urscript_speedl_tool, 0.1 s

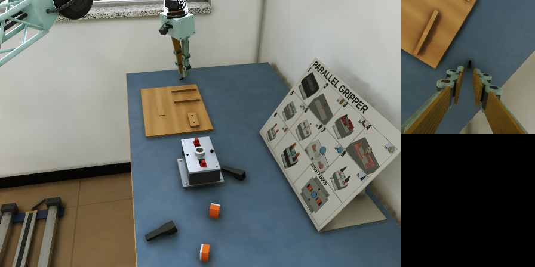R -64 664 1326, 10 99 7, -61 0 80, 22. Camera 710, 1 60 80, 100 -1 0

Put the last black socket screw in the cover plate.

speedl(in_tool([0.001, 0.001, 0.055, 0.00, 0.00, 0.00]), a=5)
rq_move(224)
